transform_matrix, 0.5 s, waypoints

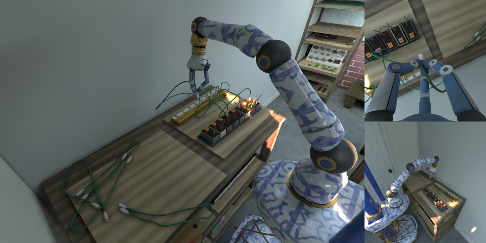R 606 -6 1096, -10 22 -97, 82 57 4, 1, tips 0 -15 146, 6 2 148, -5 1 147. Base. Camera 99 584 1537, 55 -55 -63, -72 -69 -3
matrix: -0.558 0.824 -0.098 0.606 0.796 0.565 0.219 -0.006 0.236 0.044 -0.971 1.096; gripper: 0.001; thumb: 0.000 -0.015 0.146; index: 0.006 0.002 0.148; middle: -0.005 0.001 0.147
base: 0.000 0.000 0.000

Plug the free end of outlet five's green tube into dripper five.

matrix: -0.823 0.566 0.051 0.534 0.567 0.814 0.127 -0.090 0.030 0.133 -0.991 1.056; gripper: 0.005; thumb: 0.000 -0.005 0.141; index: -0.012 -0.007 0.136; middle: 0.011 -0.006 0.136
